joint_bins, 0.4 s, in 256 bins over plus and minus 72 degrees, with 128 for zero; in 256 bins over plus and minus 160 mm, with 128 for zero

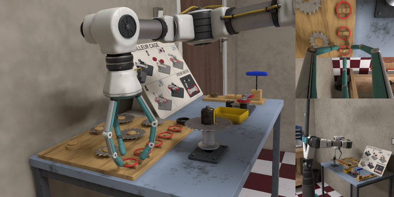R joints 88 15 -85 92 -97 93 107, 487 78 39, 0 0 -100, -86 51 0, 50, tips 0 -31 199, 27 15 200, -27 16 199. Torso joints 292. Camera 110 588 322, 51 -83 -23, -86 -51 -7

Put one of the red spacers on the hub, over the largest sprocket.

127 128 127 128 127 127 128 73 128 128 128 128 128 128 128 128 128 128
